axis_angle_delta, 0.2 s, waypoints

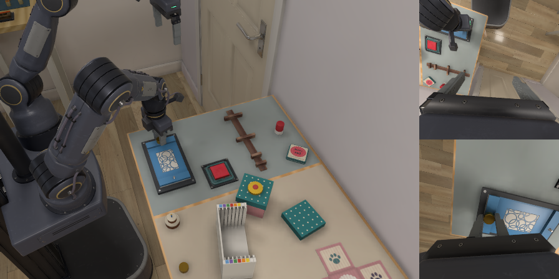R 386 -122 888, 0 0 -100, 11 -99 0, 25. L 521 20 1177, 0 0 -100, 0 100 0, 110. Base. Camera 101 -877 1794, 35 55 -76, 84 -54 0

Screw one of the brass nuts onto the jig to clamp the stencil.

right rotation: 0.01 0.03 -1.00 1.0; gripper: 0.0
left position: 0.0 0.0 0.0; rotation: 0.09 -1.00 0.00 0.1
base: 0.0 0.0 0.0
